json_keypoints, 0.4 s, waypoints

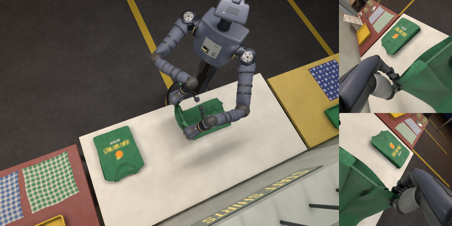R 514 28 292, -8 4 -100, 91 -41 -9, 1, tips 15 30 124, 21 46 124, 3 47 125, -13 47 122, -28 49 109. L 622 208 292, -7 7 -100, -79 60 9, 0, tips 14 -35 124, 21 -48 125, 8 -49 125, -13 -47 122, -27 -49 109. Base. Camera 1067 207 1584, -34 -13 -93, -59 80 11
{"right": {"points": [524.0, 22.4, 411.5, 504.5, 32.1, 293.0, 523.8, 23.4, 291.0], "thumb": [15.1, 30.3, 123.9], "index": [20.9, 46.4, 124.2], "middle": [3.4, 46.7, 125.4], "ring": [-12.7, 46.9, 121.6], "little": [-27.9, 48.6, 109.3]}, "left": {"points": [630.3, 200.4, 411.9, 614.2, 214.2, 293.3, 630.0, 202.2, 291.5], "thumb": [14.3, -34.6, 123.8], "index": [21.3, -48.5, 125.1], "middle": [8.2, -49.1, 125.5], "ring": [-12.5, -46.6, 121.8], "little": [-27.3, -49.3, 109.0]}, "base": [0.0, 0.0, 0.000]}

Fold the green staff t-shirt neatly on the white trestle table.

{"right": {"points": [494.4, 40.1, 421.0, 472.0, 49.8, 303.1, 490.4, 42.3, 300.7], "thumb": [19.0, 64.0, 109.5], "index": [18.9, 29.3, 115.1], "middle": [5.3, 37.4, 119.9], "ring": [-12.7, 47.4, 121.5], "little": [-27.8, 48.5, 109.3]}, "left": {"points": [602.3, 216.7, 420.8, 582.5, 231.4, 302.9, 598.5, 219.6, 300.4], "thumb": [19.0, -68.3, 108.4], "index": [18.4, -28.9, 114.5], "middle": [4.9, -39.5, 119.8]}}
